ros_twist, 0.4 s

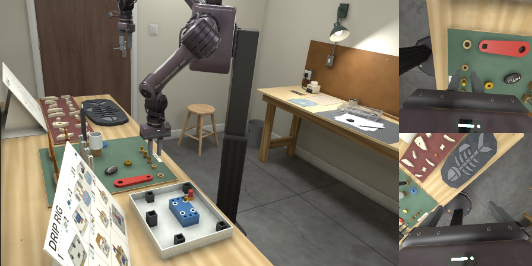R 504 -182 393, 0 0 -100, 0 -100 0, 110. L 206 367 82, 0 0 -100, 82 57 0, 24. Base. Camera -58 1468 655, 8 -92 -39, -99 -12 8

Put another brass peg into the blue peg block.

right_twist: {linear: {x: 0.001, y: 0.000, z: 0.000}, angular: {x: 0.00, y: 0.00, z: 0.00}}
right_gripper: {position: 0.110}
left_twist: {linear: {x: 0.068, y: -0.098, z: -0.030}, angular: {x: 0.00, y: 0.00, z: 0.00}}
left_gripper: {position: 0.024}
cmd_vel: {linear: {x: 0.000, y: 0.000}, angular: {z: 0.000}}
